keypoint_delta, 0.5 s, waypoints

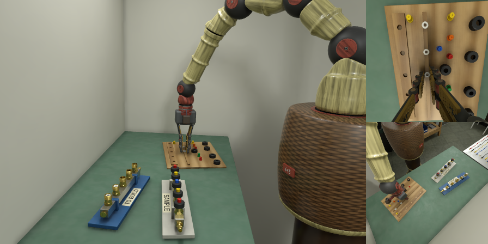R 21 460 1352, 1 100 -1, 99 0 12, 13. Base. Camera 1333, 1 24 97, 100 -3 0

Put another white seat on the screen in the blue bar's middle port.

R499475496503500501494501500 B500499500
